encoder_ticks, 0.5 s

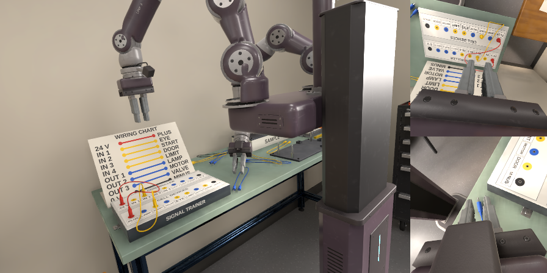R joints -24 52 51 76 -101 -47 -1, 253 71 897, -42 60 -68, 81 58 2, 20. L joints 43 9 14 116 1 41 -44, 301 408 1172, 1 -1 -100, 0 100 -1, 18. Torso joints 867. Base. Camera -383 631 1240, 81 -54 -22, -57 -81 -12
1780,2638,2629,2918,893,1510,2040,20,2535,2156,2208,3364,2062,2513,1551,18,867,0,0,2048

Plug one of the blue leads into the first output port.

1779,2647,2630,2910,901,1515,2037,20,2535,2156,2208,3363,2062,2514,1551,18,867,0,0,2048
